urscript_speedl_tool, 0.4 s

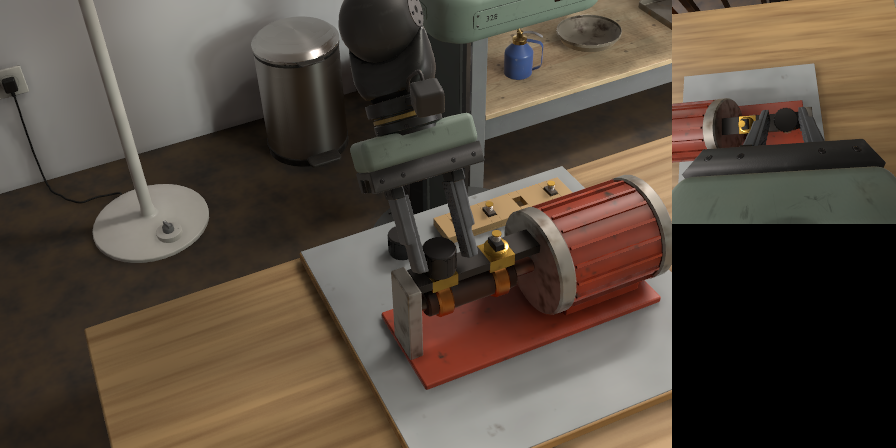R 53 567 605, 20 81 -55, -93 -1 -36, 41. Camera 706, -6 65 75, 100 8 0

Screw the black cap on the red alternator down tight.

speedl(in_tool([-0.002, 0.004, -0.002, 0.47, 0.02, -0.66]), a=5)
rq_move(197)
